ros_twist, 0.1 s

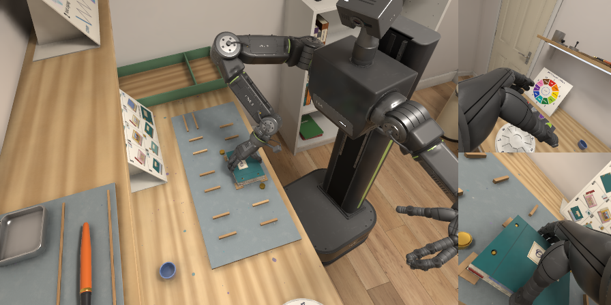R 426 -81 37, 3 0 -100, 98 -20 3, 81, tips 13 -19 99, 18 96 100, 3 96 102, -10 95 99, -23 87 86. L 397 455 410, 72 -56 -41, -64 -76 -8, 81, tips 13 10 103, 18 -89 104, 3 -90 105, -11 -90 102, -24 -88 86. Base. Camera 762 528 946, -27 -59 -76, -87 49 -7

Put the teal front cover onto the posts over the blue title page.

right_twist: {linear: {x: -0.001, y: 0.004, z: -0.010}, angular: {x: 0.00, y: 0.00, z: 0.00}}
right_gripper: {position: 0.081}
right_thumb: {thumb_x: 0.000, thumb_y: 0.000, thumb_z: 0.000}
right_index: {index_x: 0.000, index_y: 0.000, index_z: 0.000}
right_middle: {middle_x: 0.000, middle_y: 0.000, middle_z: 0.000}
right_ring: {ring_x: 0.000, ring_y: 0.000, ring_z: 0.000}
right_little: {little_x: 0.000, little_y: 0.000, little_z: 0.000}
left_twist: {linear: {x: 0.000, y: 0.000, z: 0.000}, angular: {x: 0.00, y: 0.00, z: 0.00}}
left_gripper: {position: 0.081}
left_thumb: {thumb_x: 0.000, thumb_y: 0.000, thumb_z: 0.000}
left_index: {index_x: 0.000, index_y: 0.000, index_z: 0.000}
left_middle: {middle_x: 0.000, middle_y: 0.000, middle_z: 0.000}
left_ring: {ring_x: 0.000, ring_y: 0.000, ring_z: 0.000}
left_little: {little_x: 0.000, little_y: 0.000, little_z: 0.000}
cmd_vel: {linear: {x: 0.000, y: 0.000}, angular: {z: 0.00}}
